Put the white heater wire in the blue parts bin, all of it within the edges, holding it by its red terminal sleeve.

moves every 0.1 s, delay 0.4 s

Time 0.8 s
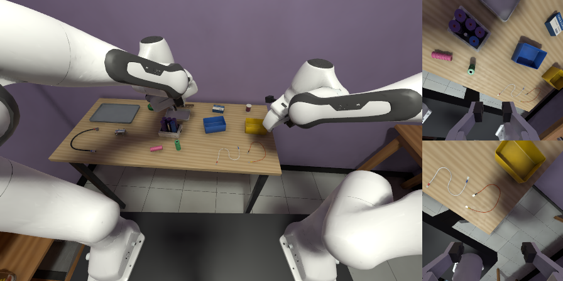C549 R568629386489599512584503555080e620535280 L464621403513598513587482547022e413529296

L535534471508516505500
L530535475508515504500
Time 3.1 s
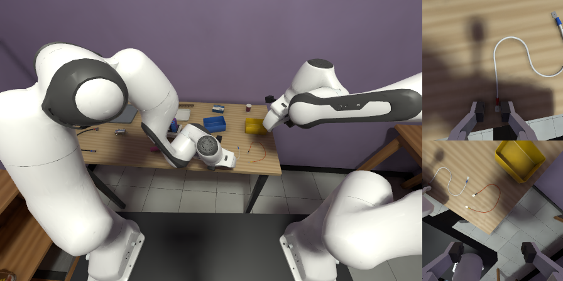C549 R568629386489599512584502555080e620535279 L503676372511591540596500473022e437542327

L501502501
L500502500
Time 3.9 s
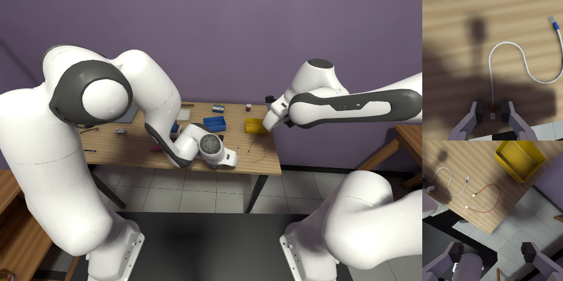C549 R568629386489599512584502555080e620535279 L505677374511591539596500473022e438544328

hold
hold
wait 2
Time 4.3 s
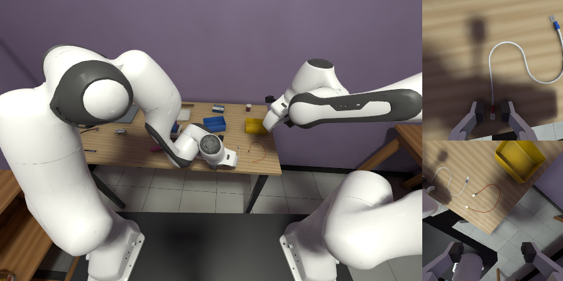C549 R568629386489599512584502555080e620535279 L505677374511591539596500473022e438544328

L500500500500500500478
hold
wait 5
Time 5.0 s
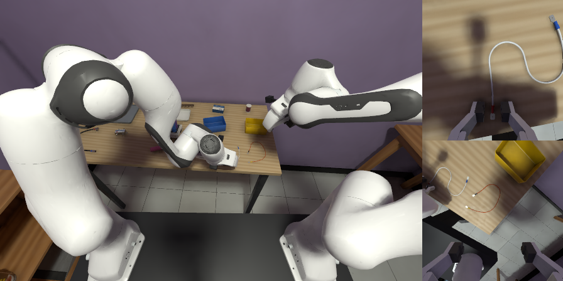C549 R568629386489599512584502555080e620535279 L505677374511591539596500473022e438544328

L500495500
L501488501
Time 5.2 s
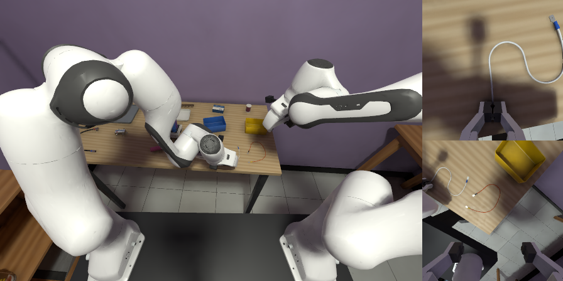C549 R568629386489599512584502555080e620535279 L505677374511591539596500473003e438544328

L505477502
L510468504
L516461506
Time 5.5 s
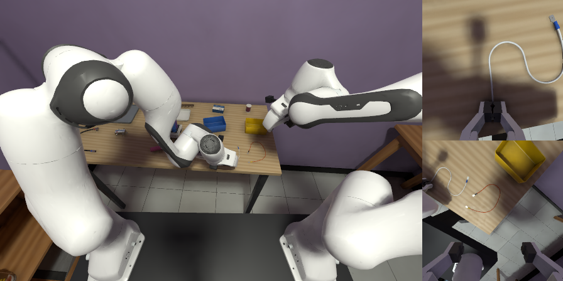C549 R568629386489599512584502555080e620535279 L505677374511591539596500473003e438544328

L521458509
L525456511
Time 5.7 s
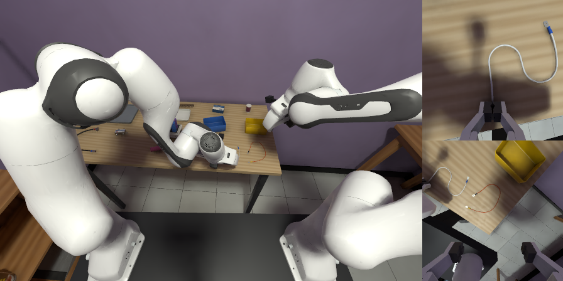C549 R568629386489599512584502555080e620535279 L505675374511591539596500473003e437542327

L527455511
L528455511
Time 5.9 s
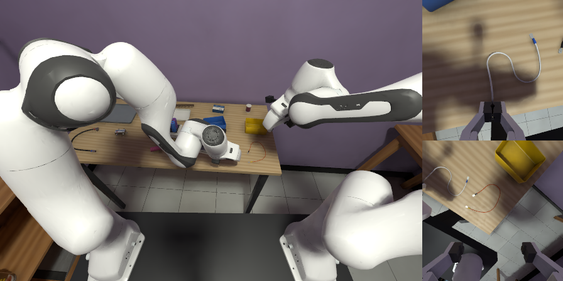C549 R568629386489599512584502555080e620535280 L508666375511591539596500473003e434540323

L529455511
L528455511
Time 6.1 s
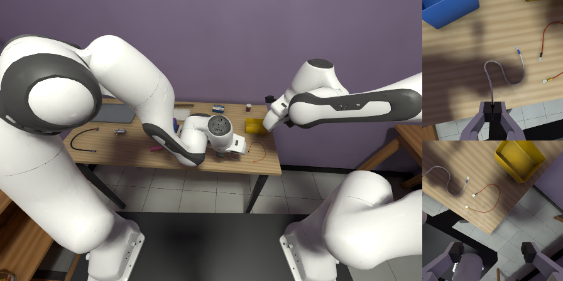C549 R568629386489599512584502555080e620535279 L513656377511591539596500473003e432537319

L526455510
L526453509500495496500
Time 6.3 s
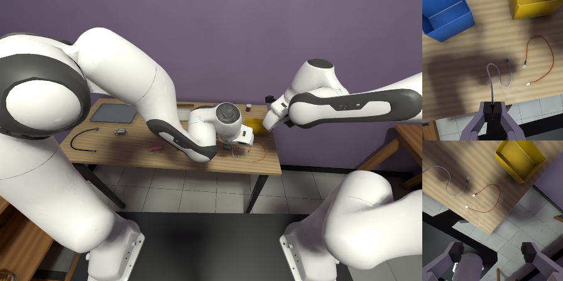C549 R568629386489599512584502555080e620535279 L517649379511591539596500473003e430535316

L528447507498487490500
R498504499501501496500 L496507499499501500500
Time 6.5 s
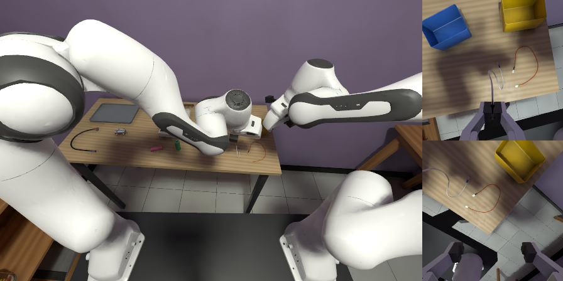C549 R568629386489599512584502555080e620535279 L524639382511591539596500473003e430535314

L493518498498504499500
hold
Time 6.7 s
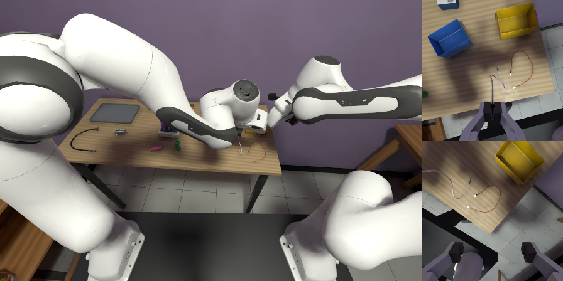C549 R569626387483598510583509556080e622537279 L528630385509591541595505469003e430535313

R504496501504501495500
L502499499
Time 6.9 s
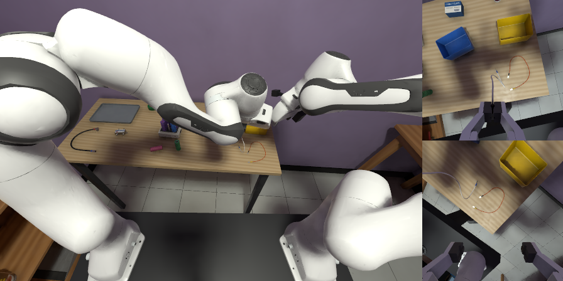C549 R570624387475597508581516556080e626539278 L530626385507590543596506473003e430534312

hold
hold
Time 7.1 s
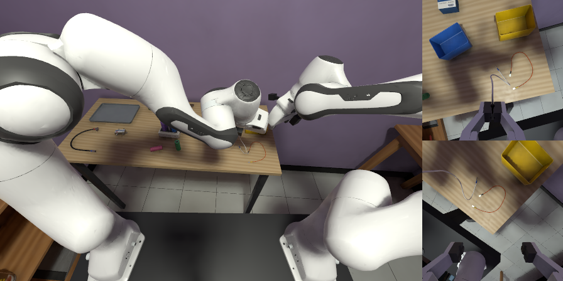C549 R569628386480598508582512556080e625538279 L528631385509590542595505469003e431535313

hold
hold
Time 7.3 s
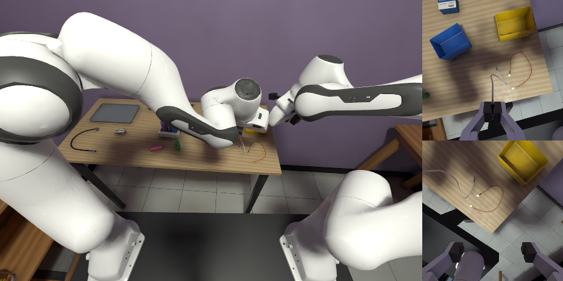C549 R569627386481598509582511556080e624537279 L528630385509590542595505469003e430535313

hold
hold
